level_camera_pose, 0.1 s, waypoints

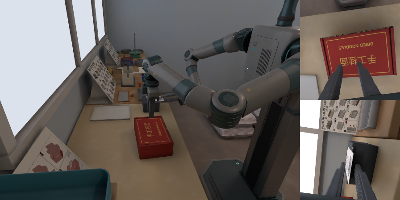R 96 568 1160, -99 12 -9, 12 99 1, 24. L 9 468 796, -2 98 17, 17 17 -97, 36. Base. Camera 644, 1 45 89, 100 -1 0
R524642540401512491512599501024 L502617449498598517517517403036 B500500500

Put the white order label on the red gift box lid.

R524642540401513490513599500000 L503617449498599516517517403036
